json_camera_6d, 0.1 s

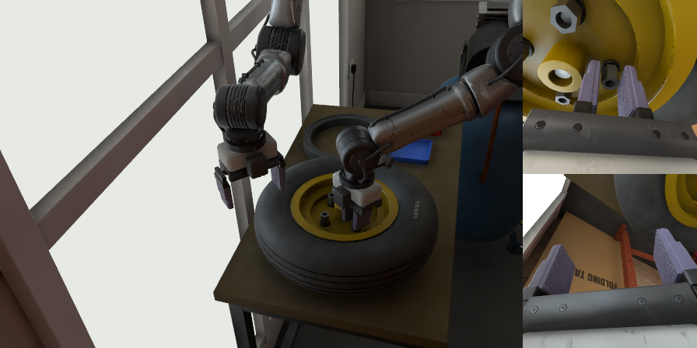R -16 27 939, 10 80 59, 90 -32 29, 94. L 201 93 1072, 10 80 59, 52 46 -72, 24. Camera 837, -10 -80 -59
{"right": {"position": [-0.016, 0.027, 0.939], "rotation": [-0.427, -0.499, 0.754, 0.899, -0.325, 0.295], "gripper": 0.094}, "left": {"position": [0.201, 0.093, 1.072], "rotation": [0.848, -0.378, 0.373, 0.522, 0.464, -0.716], "gripper": 0.024}}

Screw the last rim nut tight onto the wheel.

{"right": {"position": [-0.016, 0.028, 0.939], "rotation": [-0.428, -0.500, 0.753, 0.898, -0.325, 0.295], "gripper": 0.094}, "left": {"position": [0.200, 0.094, 1.071], "rotation": [0.450, -0.563, 0.693, 0.888, 0.200, -0.414], "gripper": 0.024}}
